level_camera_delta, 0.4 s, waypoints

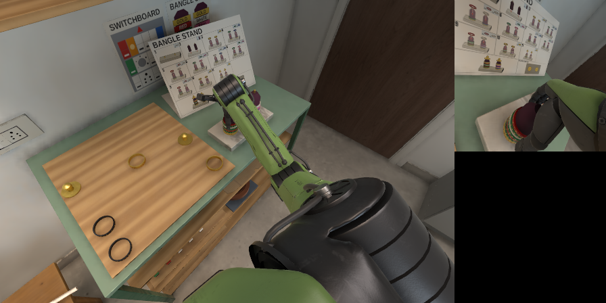R 14 531 555, 0 100 1, 23 -1 97, 74, tips 15 2 124, 21 91 126, 4 91 125, -12 92 122. Base. Head -37 53. Camera 626, 0 80 60, 100 0 0

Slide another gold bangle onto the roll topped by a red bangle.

R497433491501502500501t500500500i500500500m500500500r500500500 B500500500
